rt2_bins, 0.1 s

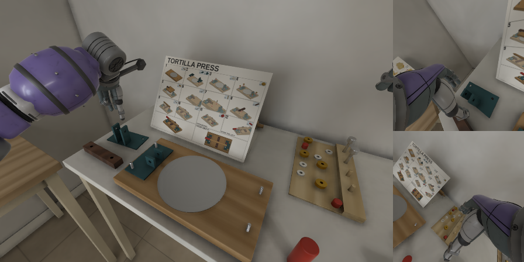R 444 -194 346, 0 0 -100, 100 0 0, 96, tips 15 -12 123, 21 106 124, 4 106 125, -13 107 122. L 609 404 152, -2 0 -100, -60 -80 2, 65, tips 15 -7 124, 24 -87 126, 6 -87 125, -10 -40 66. Base. Camera 178 22 446, 78 20 -59, 25 -97 0

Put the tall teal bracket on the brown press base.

0 128 128 128 128 128 128 0 128 128 128 128 128 128 128 128 128 128 128 128 131 134 118 127 127 155 81 128 128 128 128 128 128 128 128 128 128 128 128 128 128 128
